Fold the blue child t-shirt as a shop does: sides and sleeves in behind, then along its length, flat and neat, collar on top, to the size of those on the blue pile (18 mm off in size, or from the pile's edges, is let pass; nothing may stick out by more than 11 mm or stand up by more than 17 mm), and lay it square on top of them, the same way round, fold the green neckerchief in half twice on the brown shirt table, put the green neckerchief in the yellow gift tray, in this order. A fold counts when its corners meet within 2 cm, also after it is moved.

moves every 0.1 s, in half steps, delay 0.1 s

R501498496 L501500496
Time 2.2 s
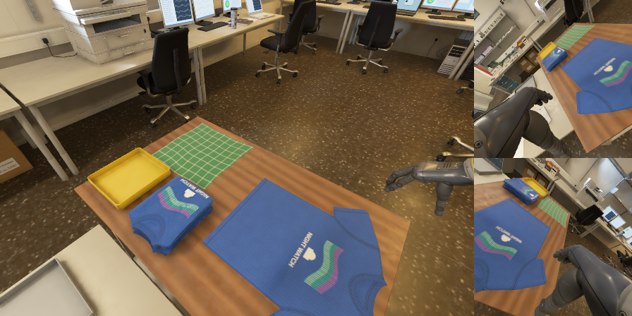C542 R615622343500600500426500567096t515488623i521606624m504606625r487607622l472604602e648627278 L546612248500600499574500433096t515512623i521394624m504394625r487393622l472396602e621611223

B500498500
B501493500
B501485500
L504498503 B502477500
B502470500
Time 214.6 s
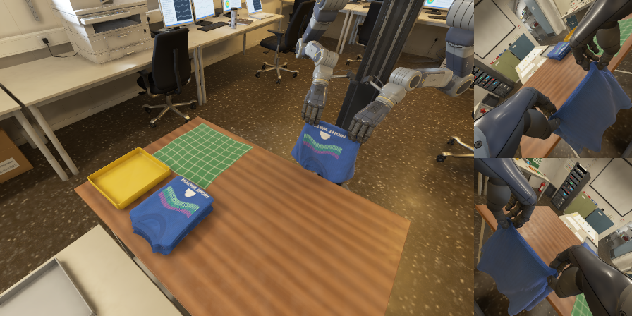C542 R576631444498600493467493406001t515543622i522559625m504559624r488556621l472557609e585597549 L607631419494600496584507554002t516459623i520442625m504443625r488448622l472447609e704598462

R472506461511500498500 L471508463506500491500
R470506461511500498500 L468508460506500491500
R468508460511500496500 L468508460506500491500
R470508461509500495500 L470508461506500491500
R471510463509500497500 L471508463505500493500
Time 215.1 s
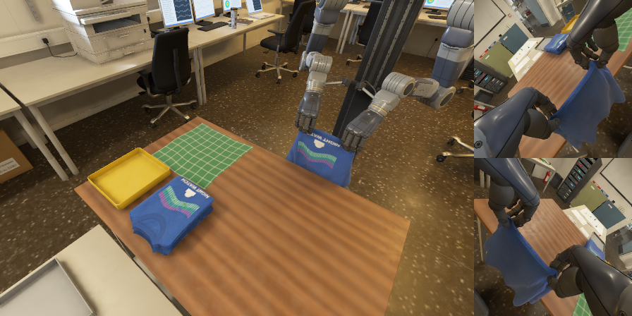C542 R569633434501600502467503406001t515543622i522559625m504559624r488556621l472557609e588604533 L600633410502600501584498554002t516459623i520442625m504443625r488448622l472447609e690605455

R471512467508500499500 L473512467503500494500
R473514467506500499500 L472516469503500494500
R475516468507500497500 L473518467503500492500
R473520467507500497500 L473518465503500494500
R471522467506500499500 L473520465503500494500
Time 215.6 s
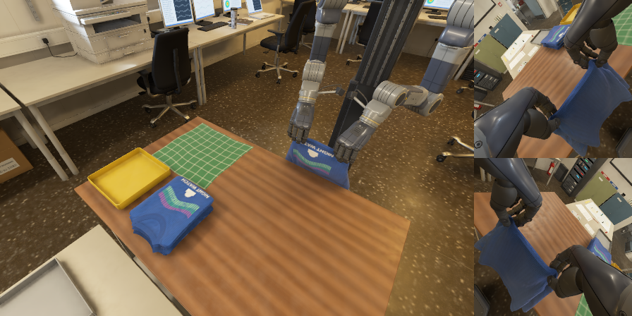C542 R561638424504599510467511406001t515543622i522559625m504559624r488556621l472557609e590608513 L591638399509599506584489553002t516459623i520442625m504443625r488448622l472447609e673608446

R473522467506500499500 L473522465503500494500
R473522467504502499500 L473524467503500496500
R473524467504502499500 L475524468503500496500
R474524470504500501500 L475522468503500496500
R474524470504500501500 L474522470503500496500
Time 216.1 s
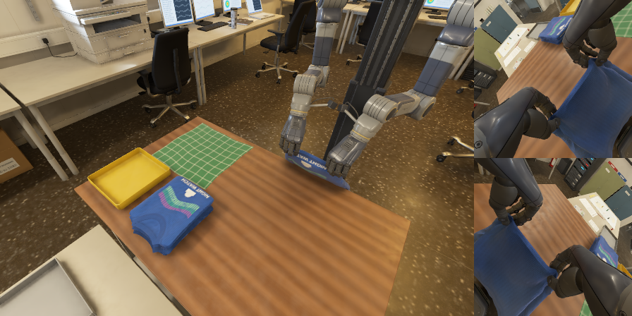C542 R553645414506599516467517407001t515543622i522559625m504559624r488556621l472557609e589607499 L584645390514599509583483552002t516459623i520442625m504443625r488448622l472447609e662607439

R476524472502500498500 L476524472501500496500
R476524472502500498500e499490455 L478524472
R478524472 L478524470500498498500
R478524472502500500500 L478526472502498498500
R476526474504500501500 L478526474502500498500
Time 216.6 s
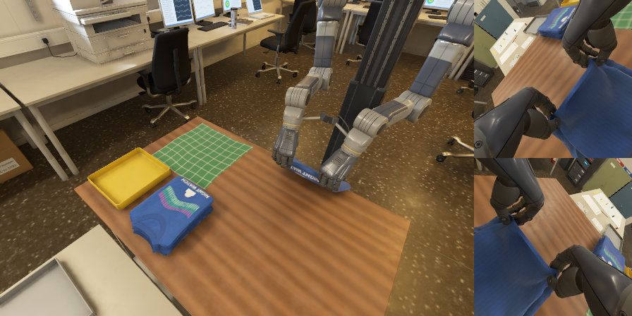C542 R547652406507598519467520408001t515543622i522559625m504559624r488556621l472557609e588605488 L578652382517598511582480553002t516459623i520442625m504443625r488448622l472447609e654605433

R478526474 L478526474500500498500
R479526476502500500500 L480526475500500498500
R481524477 L481524477500500498500
R481522477500500500500 L483522477
R483520479 L485520479
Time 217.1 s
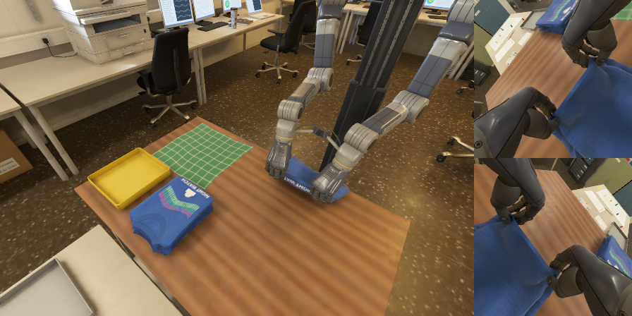C542 R541659399507597521468522408001t515543622i522559625m504559624r488556622l472557609e585601479 L572659374519597513582477552002t516459623i520442625m504443625r488448622l472447609e647602427

R483518481500500500500 L485518479
R482518483 L483518479
R483518481 L483518479
R483518481498500502500 L485518481498500502500
R485516481 L485518481
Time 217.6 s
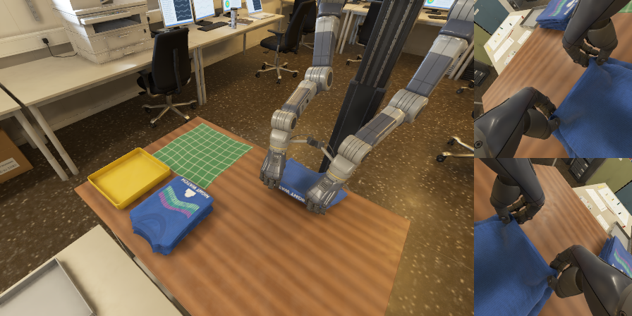C542 R536665393507597521468522408001t515543622i522559625m504559624r488556621l472557609e580597472 L567665368519597512582478552002t516459623i520442625m504443625r488448622l472447609e641598422

R484516483498500502500 L487516482498500502500
R486514484496500501500 L487514482
R486514486 L488514484498500502500
R490512488498500502500 L490510486497500504500
R491508491 L494508489
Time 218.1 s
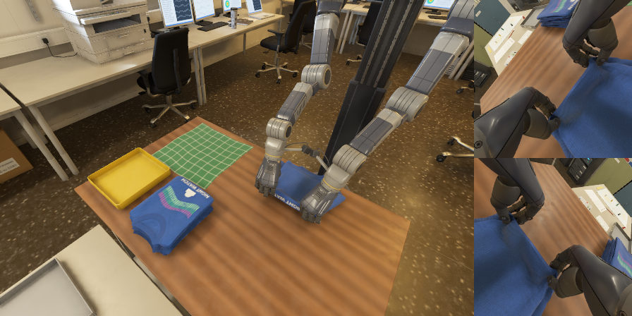C542 R532669388507598519468520408001t515543622i522559625m504559624r488556621l472557609e575593466 L563669363517598511583480552002t516459623i520442625m504443625r488448622l472447609e636594417

R495506493 L497506493
R497502495 L498502498
L500500500
R500498502
hold
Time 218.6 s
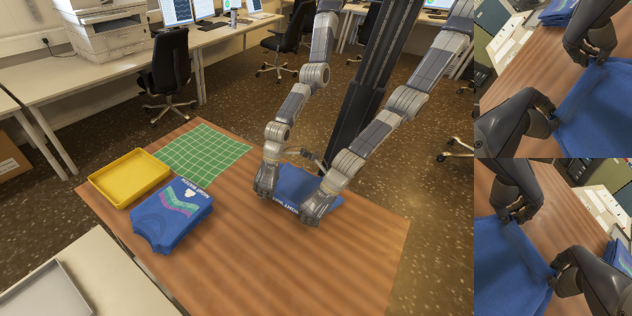C542 R531671387507598519468520407001t515543622i522559625m504559624r488556621l472557609e574591465 L562671362517598510583480553002t516459623i520442625m504443625r488448622l472447609e634592415

hold
R502498502498500500500
L502498500500500502500i500510497
R502498502498500502500 Lt500491497i500508498m500504499r500499500l500498500
R500498502 L502498500498500502500t499501499i500502499m500499499r500494500l500494500
R500498502498500502500t501504499i499494499m500499500r500501500l500501500 L500498500497500504500t498507501i500498500m500497500r500492500l500492500
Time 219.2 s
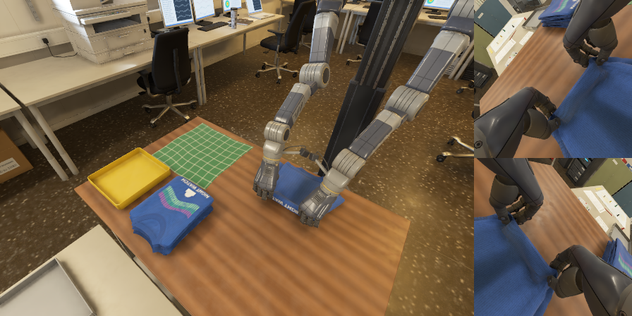C542 R531671387506598517468518407001t515543622i522559625m504559624r488556621l472557609e574592465 L562671362516598510583481553002t517460623i521442626m504443626r488448622l472445609e635592416

R500498502496500501500t501494502i499500500m500502501r500506500l500506500 Lt498507501i500497500m500496500r500492500l500493500
Rt500487502i499504500m500504501r500508500l500507500 L502500500498500502500t499510501i500493500m500494500r500492500l500492500
R500500502498500502500t500488502l500507500 L500500502497500504500t500505501i500496500m500496500r500495500l500495500
R500500500496500501500t500487501i500508500m500506500r500507500l500508500 L500498502t500506500i500494500m500494500r500493500l500493500
R500498500496500501500t500494501i500504500m500503500r500504500l501504500 L500496500497500504500t500503500i500497500m500497500r500496500l500496500
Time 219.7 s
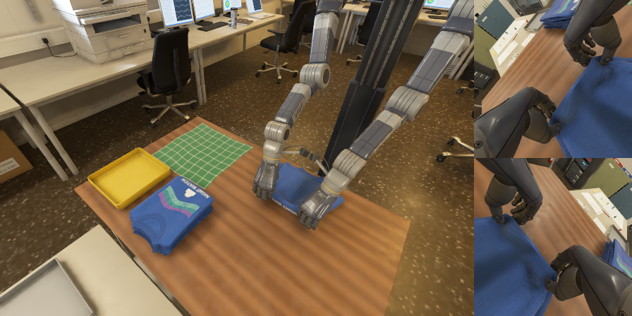C542 R530671386505599515467515407017t515531624i521563625m504563625r488564621l472565609e575593466 L562671361513599508583485553019t515470625i521436625m504436625r488436622l472434609e636593416

R500496500496500501500t500493500i500507500m500507500r500507500l501507500 L500496498497500504500t500507500i500494500m500494500r500493500l500493500
R498496500496500501500t500497500i500503500m500504500r500504500l500504500 L500496498497500504500t500503500i500497500m500497500r500498500l500497500
R498494498496502501500t500493500i500507500m500508500r500507500l500507500 L500494498497500504500t500508500i500493500m500493500r500493500l501493500
R496492497496502501500t500497500i500503500m500503500r500503500l500503500 L498494498497500504500t500503500i500497500m500497500r500498500l501498500
R498490500496500501500t500494500i500506500m500505500r500505500l500505500 L498490498497500504500t500506500i500494500m500494500r500494500l500494500
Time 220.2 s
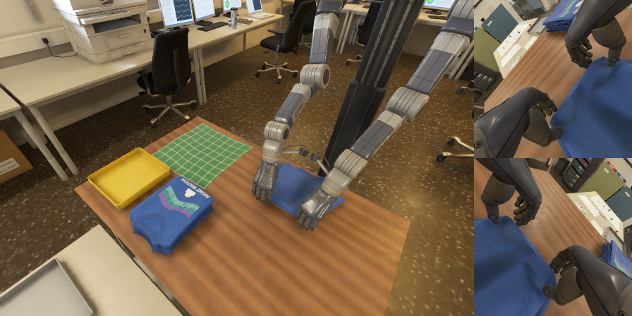C542 R530670385504599511467511406035t515522624i521572625m504572625r488573622l472575609e575593467 L561670360510599506584488553035t515478624i521428625m504428625r488428622l472425609e637594417

R498488502496500501500l500504500 L500486498497500506500
R499482504493500503500r500503500 L504482501497500506500l500497500
R501474504493500503500 L506474503497500506500
R505464507493500503500 L506464503497500508500
R505456509491500503500 L507458505495500507500
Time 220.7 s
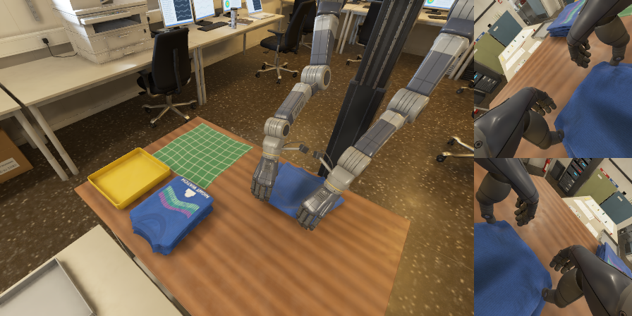C542 R529666385502600506466506406044t515517624i521576625m504576625r488577622l472579610e578596471 L561665360505600503584494553043t515482624i521424625m504424625r488423622l472421609e641597420

R504456511491500503500 L509456506495500507500
R504458511493500503500 L509458507497500506500
R508462515496500501500 L514462512497500504500
R517464521496498501500i500499500r500499500l500499500 L519464519497500504500i500501500
R525464534 L528464531
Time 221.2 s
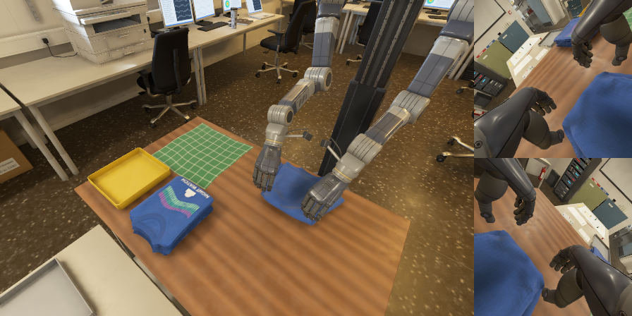C542 R530654388500600499466499406044t515517624i521576625m504576625r488577622l472579610e583601478 L564654362499600499584501554043t515482624i521424625m504424625r488423622l473421609e647602426

R534464544498500502500t500502500i501500500 L536464542500500502500t500499500m500501500r500501500l500501500
R540466553t500501500i500499500m500499500 L543466551498500502500
R544468558498500500500i500500501m499500500r500499500l500499500 L546468554498500502500i500501500l500501500
R545470560496500499500t501505500i500497500m500499500 L550470556500500502500m500501500r500501500l500501500
R545476560t501500500i500499500 L549474558500500502500t500499500
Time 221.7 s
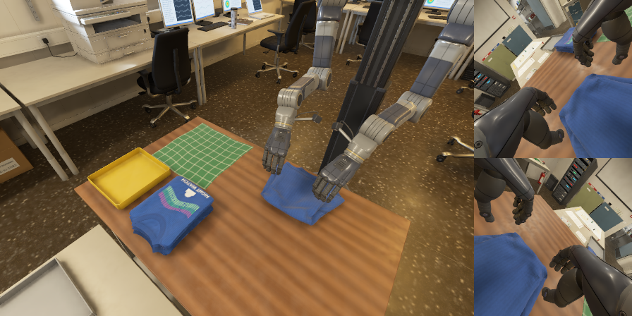C542 R540645401498600496467496406042t515518624i521576626m504575625r488576622l472578609e588607496 L574645374497600497584504554042t515481624i521425625m504425625r488424622l472422609e660607437

R544482556t500501500m500499500 L546482556
R542486553500500500500m500499500r500499500l500499500 L543488551t500499500i500501500r500501500l500501500
R541492551 L543492549500500502500m500501500
R541496551498500500500i500499500 L543496549r500501500l500501500
R542498553m500499500 L543496551t500499500
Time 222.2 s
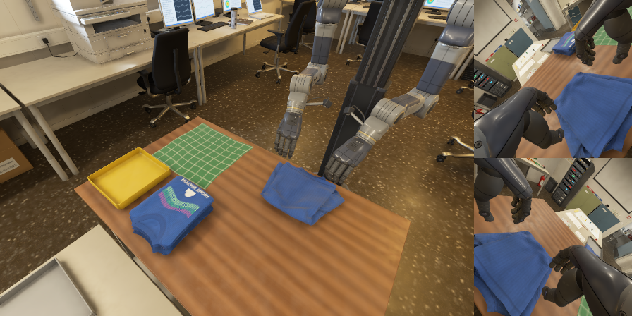C542 R551641416498600495466494406039t515520624i521574625m504574625r488575622l472577609e590608515 L586641388495600497584506554040t515481624i521426625m504426625r488425622l472423609e675608448

R544498556m499500500r500499500l500499500 L544496554i500501500r500501500l500501500
R544496556t500505500i500498500m500499500 L546498556m500501500
R544496554t500501500i500499500m500500501e488482573 L544498554t500499500
R543498551500500500500t500505500i500497500m500498500 L543498549
R537498546t500499500i500500501m500499500l500499500 L539498547500500502500t500499500i500501500r500501500l500501500
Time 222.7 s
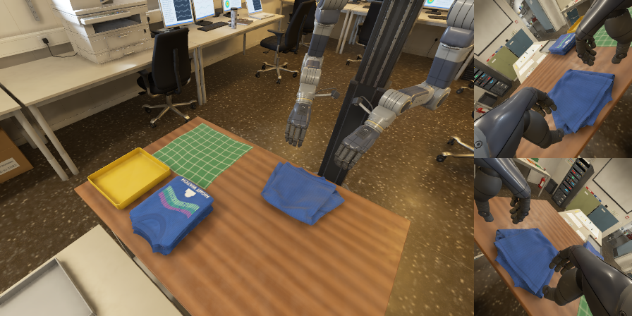C542 R563640431498600494467494406036t515522624i521572625m504574626r488574622l472576609e588603535 L598640403495600496584506554038t515480625i521427625m504427625r488426622l472424609e690604458

R532500541500500500500i500501500 L534498542e551480520
R527500535i500501500 L529498535
R520498525 L521500524
R514498516 L514500514
R507500507 L507500507
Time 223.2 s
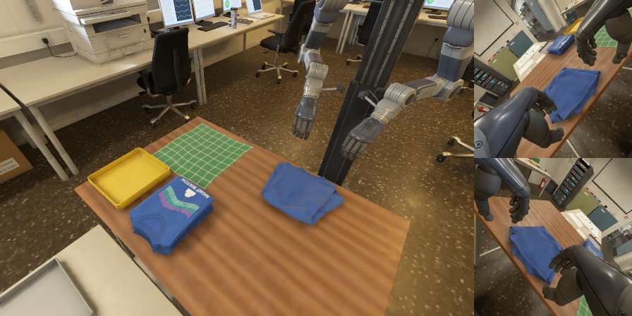C542 R570640440498600494466493406036t515522624i521572626m504572625r488574622l472575609e587599546 L605640412494600496584507554037t515479625i521428625m504427625r488427622l472425609e700600462

hold
L500500500
hold
hold
hold
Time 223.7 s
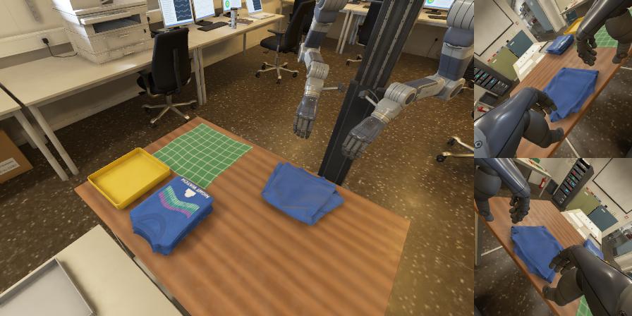C542 R570640440498600494467493406036t515522624i521572626m504572625r488574622l472575609e587599546 L605640412494600496584507554037t515479625i521428625m504427625r488427622l472425609e700599462

R502504502496500501500 L502504502498500502500
R501508504491500503500 L502508502495500505500
R501516506487502506500 L503514505492498511500
R501522504483504507500 L503520507489498517500
R503526507478504509500 L503528507487498520500
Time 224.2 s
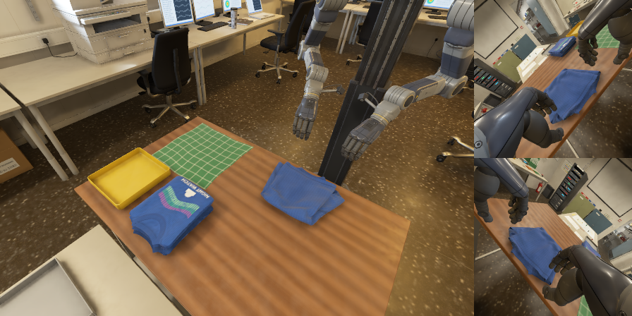C542 R570644441494599485466483408036t515522624i521572626m504572625r488574622l472575609e588596551 L605643413487599491583516554036t515479625i521428625m504427625r488427622l472425609e704597465

R503530507474504510500 L505532505486496524500
R503534509472504512500 L505534507484496526500
R505536509472504512500 L503536509482496525500
R507534505472502510500 L503534509484496524500
R508532503474500510500 L501530506486496524500
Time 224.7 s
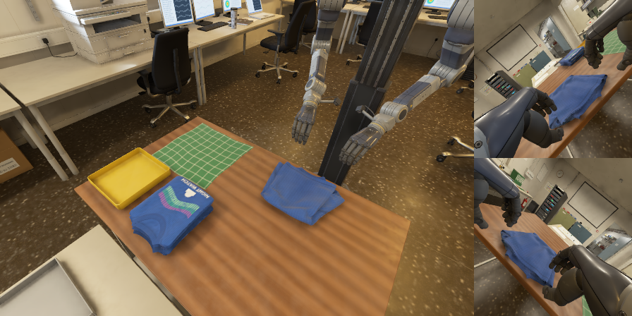C542 R571652442484591461465458416036t515522624i521572626m504572625r488574622l472575609e610590553 L605653414466591476574542552036t515479625i521428625m504427625r488427622l472425609e704591479

R506530503476502510500 L501528504486498522500
R502526502478504509500 L502528502485498520500
R498524500478504509500 L500524502487496518500
R496524499480502509500 L496522501487496518500
R494524499482502509500 L494524499487498516500
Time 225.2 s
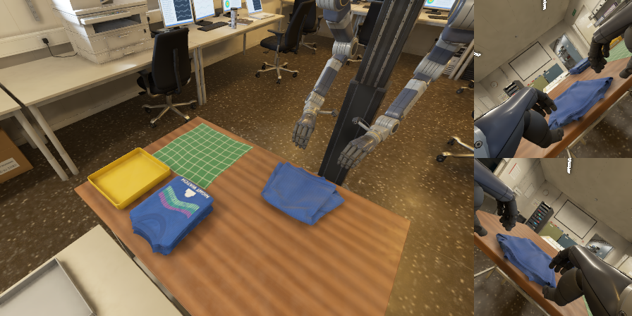C542 R571660441475579444468439427036t515521624i521572626m504572625r488574622l472575609e628590538 L605659415451579463563561548036t515479625i521428625m504427625r488427622l472425609e694591485

R495522495480504509500 L492524497487498516500
R495524493481504507500 L493524493489496517500
R491524491483502507500 L493524491489496517500
R491522491485502508500 L491522493490498515500
R491520491485504508500 L489520492490498513500
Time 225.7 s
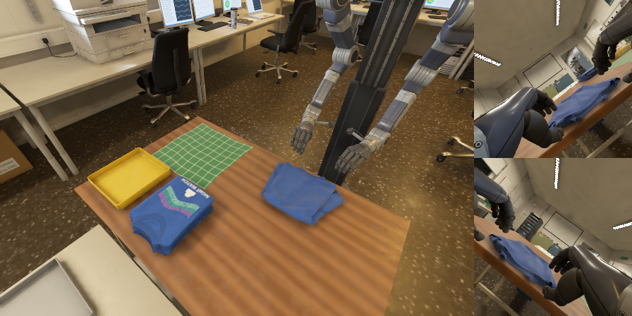C542 R569665439469568433471426439036t515521624i521572626m504572625r488574622l472575609e626594530 L603665413442568454553574542036t515479625i521428625m504427625r488427622l472425609e688596482

R493518491487502508500 L491518493490498511500
R493516493489502506500 L493516493490498511500
R495512493491502503500 L495512495495498507500
R497508495494500501500 L497508495497500504500
R500502498498500502500 L498502498498500502500
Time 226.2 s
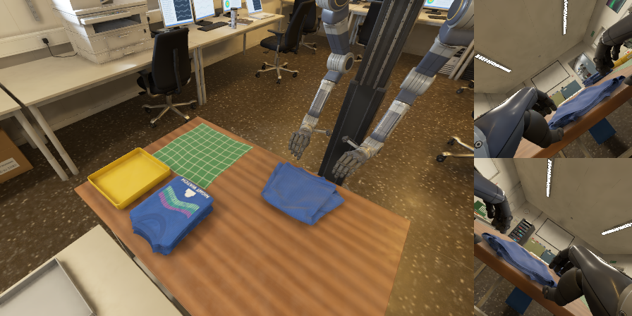C542 R567669436464558427474418448036t515521624i521572626m504572625r488574622l472575609e618600523 L600669411437558448545581537036t515479625i521428625m504427625r488427622l472425609e681601474

R500500502 L500500500
hold
hold
R500500500
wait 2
R500500498
hold
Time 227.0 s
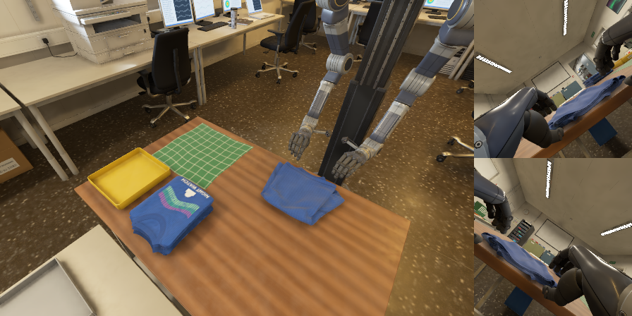C542 R567669436463558427474418448036t515521624i521572626m504572625r488574622l472575609e618600522 L600669410437558448545582537036t515479625i521428625m504427625r488427622l472425609e681601473

hold
hold
R500498498502500498500 L500498500502500498500
R499496496505498497500r500499500 L496496497505500497500m500501500
R495492493509498495500 L492492497507502493500
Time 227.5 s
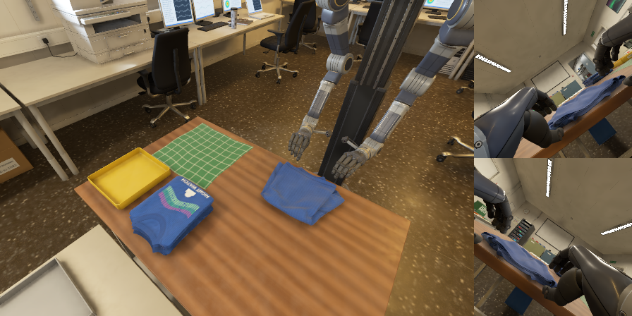C542 R567669436464559428474420447036t515521624i521572626m504572625r488573622l472575609e619600523 L600669410438559449546580538036t515479625i521428625m504427625r488427622l472425609e681601474

R493490491515498492500t500501500i500498500m500499500r500499500l500499500 L491490494510502487500t500498500i500501500
R494488489520498491500i500499500 L489488492513502482500t500499500
R490486486522498489500i500499500r500499500l500499500 L487486492515504480500t500498500r500501500l500501500
R488484484524498488500m500499500 L487484490515504480500t499500500
R489484482524496488500i500499500r500499500l500499500 L485484490516502478500t500499500m500501500
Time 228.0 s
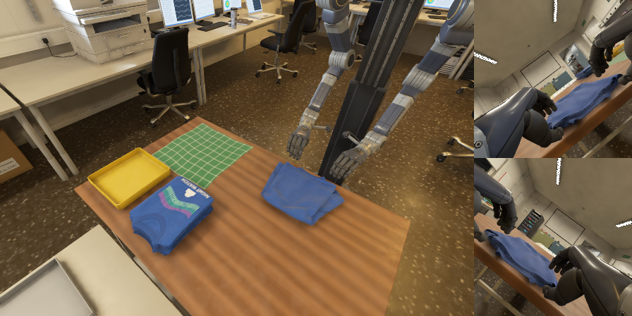C542 R565666432472575440468434432034t515522624i521571626m504571625r488572622l472574609e621598528 L597666408447574459559567546034t515477625i521429625m504428625r488428622l472426609e686598478

R489486482526496488500t500501500m500499500 L483486489518502477500
R489488482526498488500i500499500r500499500l500499500 L483488489518504477500l500501500
R488492484524498490500t500505499i500497499m500498499 L485492490516504478500
R490494486522498491500t500502500i500499500m500499500r500499500l501499500 L487494490513502482500i500501500r500501500
R490496486519498493500t500503500i500498500m500499500 L487498492513502484500
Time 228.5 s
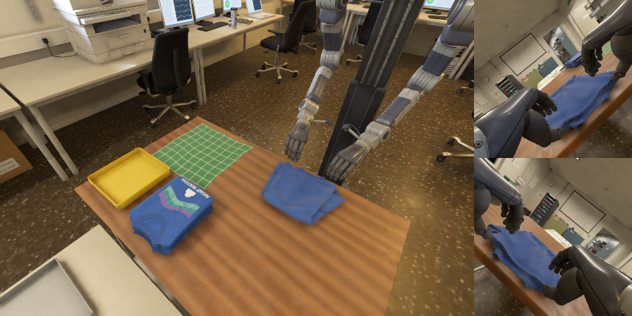C542 R562664428482589458465454418029t515525624i521569625m504569625r488571621l472573609e608600536 L593664405463589473572546553033t515477625i521429625m504429625r488428622l472427609e689600473

R492500487517498493500t500499500i500501500 L487500492513502484500
R494504485517498493500i500499500m500499500r500499500l500499500e427512499 L487504492511502481500t500499500m500501500l500501500
R495506483522498491500t500499500i500501500 L485506492513502480500
R495508481522496491500t500501500i500499500r500498500l500498500 L483508491515502480500i500501500m500501500r500501500
R499512482522496491500t500507499i500497499m500499500l500499500 L485512492513504480500
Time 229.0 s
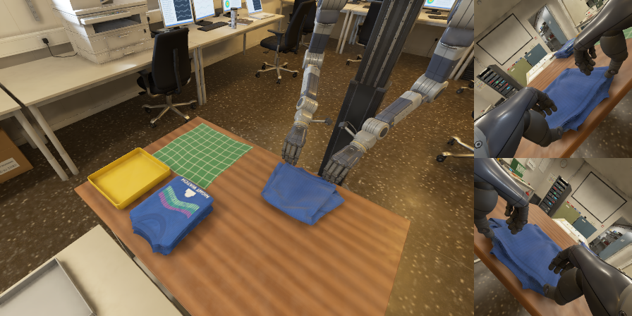C542 R560666424489596475463473411029t515525624i521569625m504569625r488569621l473571609e589604535 L590666403479597485579526556031t515476625i521430625m504430625r488429622l472428609e687604462

R498514486517498493500t500501500i500499500 L489514494511504483500
R500512490513498494500 L490512496508502489500
R499510496509498497500t500497501 L494510499505500493500
R500510500 L500510502
R502512502 L502510500
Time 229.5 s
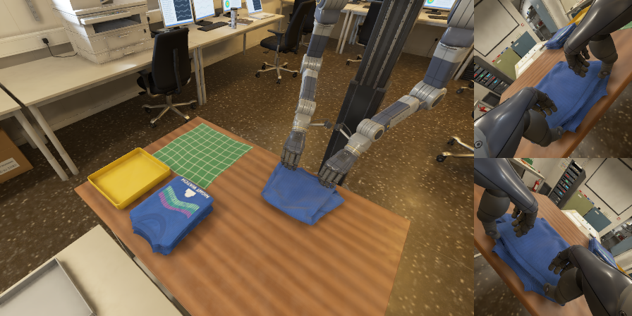C542 R559670422494599486464485408027t515526624i521568625m504568625r488568621l473571609e588606528 L588669402489599492582514556031t515476625i521431625m504430625r488430622l472428609e683606456

R502512500 L502512500
R502512500 L500512500
R502510500 L500512500
R500510500 L502512500
R500510502 L502510502
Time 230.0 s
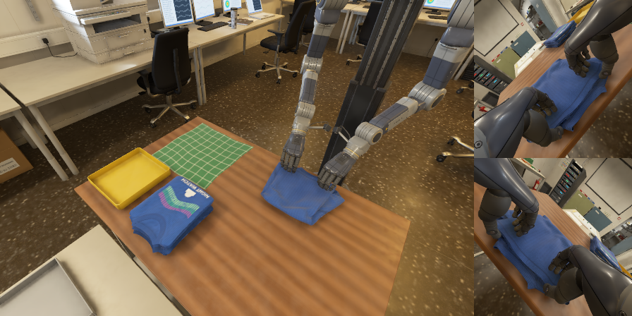C542 R559673422494599486464484408027t515526625i521568625m504568625r488568621l473571609e588606527 L588673402489599492582514556031t515476625i521431625m504430625r488430622l472428609e682606455

R502508502 L502506502
R502506502 L502504502
hold
Ri500501500 L500502500
Rt500499500m500501500
hold
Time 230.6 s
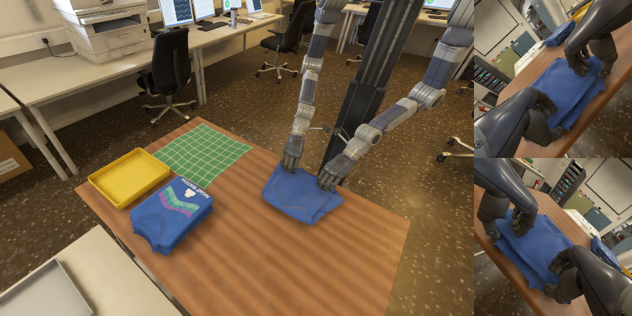C542 R560674422494599485464484408027t515526624i521568625m504568625r488568621l473571609e588606527 L588674402488599492582514556031t515476625i521431625m504430625r488430622l472428609e682606455

hold
R501504504498500500500t500502500i500499500r500495500l500495500 L504500503t500497500i500501500r500505500l500506500
Rt501507499i500497500m500499500 L504500503498500502500t500492498i500504499m500502499r500506500
R503502507498500502500t501512497i500494498m500497499 L505500505497500504500t501487497i500507499m500504499
R503502507496500501500t501513496i500493498m500496499r500498500l500497500 L505500505t501487496i500508498m500504499l501502500
R503502507496500501500m500496499r500498500 L506500503497500504500t501491498r500501500l501502500
R503502507498500502500t500505499 L506500503t500494499i500504499m500503500r500502500l500502500
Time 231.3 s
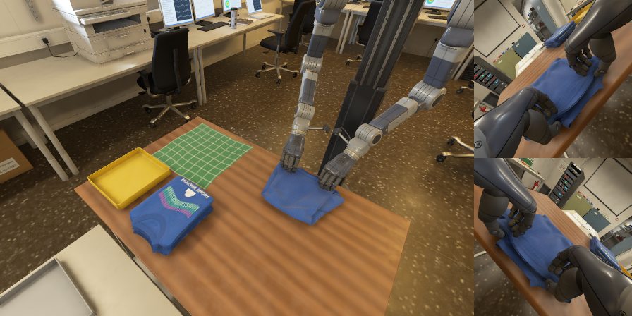C542 R560674423494598482464481409011t516538621i521563624m504565624r488563622l472565610e588605529 L588674403487599491581516556013t516463621i521438624m504433624r488436622l472434609e683606457

R503502507498500502500i500497500l500499500 L505500505497500504500l500502500
R503500507496500501500t500502500m500498500r500498500l500499500 L506498503i500503500m500503500r500503500l500502500
R503500507i500496499l500498500 L506500503498500502500t500497500i500503500m500503500r500503500l500503500
R503502505498500502500t500503499i500496499m500497500r500498500 L506500503497500504500t500497499i500504499m500503499
R503502505498500502500i500496499r500498500l500498500 L505500505t500496499i500504499m500503499r500503500l500503500
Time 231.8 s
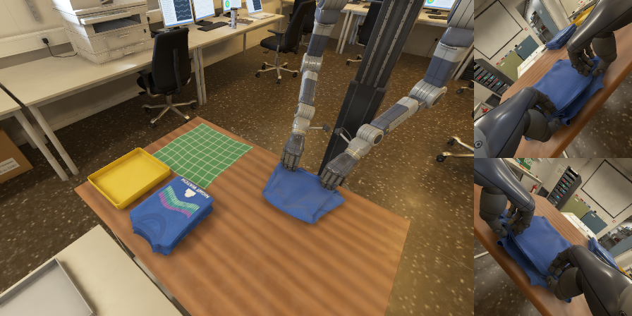C542 R560674424492598480464478409006t516541621i521561624m504563624r488561622l472563610e589605530 L589674403484598489581520555006t516459621i521440624m504437625r488440622l472438609e684605459

R503502507496500501500 L505500505497500504500i500505499m500503500
R503502507t500503499i499496499 L506500503
R503502507498500502500r500499500l500499500 L506500503498500502500t500497499m500502500r500501500l500501500
R501502506498500502500m500498499 L504500503497500504500t500496499i500505499m500502500r500502500l500502500
R499502504498500502500i500496499r500499500 L504500503t500495499
